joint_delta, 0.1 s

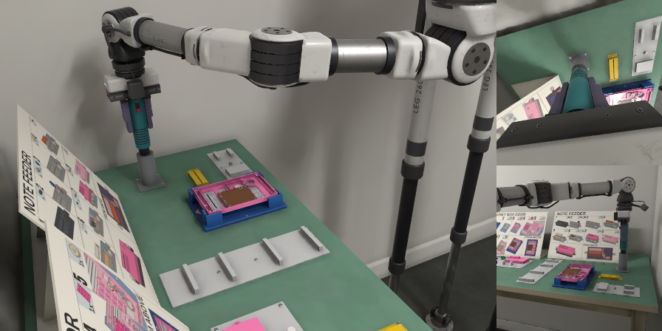R joints 10 95 89 59 86 94 27, 748 -421 159, 0 0 -100, -99 11 0, 35. Torso joints 643. Base. Camera 1020 557 581, -43 -76 -48, -86 51 -5

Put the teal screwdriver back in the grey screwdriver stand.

R498490506504506489498490 B500500500
